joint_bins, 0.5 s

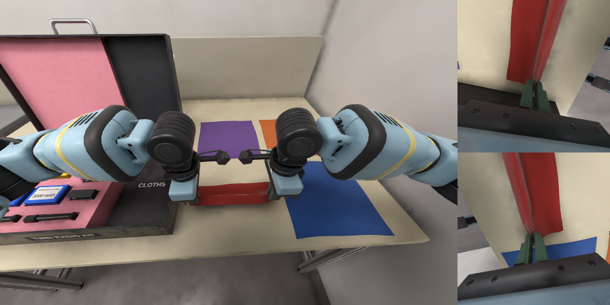R joints 114 35 -81 119 87 -97 -10, 432 -120 46, 0 0 -100, 100 5 0, 6. L joints 115 31 -82 119 87 -96 1, 420 92 47, 1 -1 -100, -100 -6 -1, 6. Torso joints 339. Base. Head 0 45. Camera 218 0 422, 71 0 -71, 0 -100 0

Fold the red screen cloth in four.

119 133 123 150 119 132 145 16 119 129 122 148 118 132 146 16 128 128 128 128 128 128
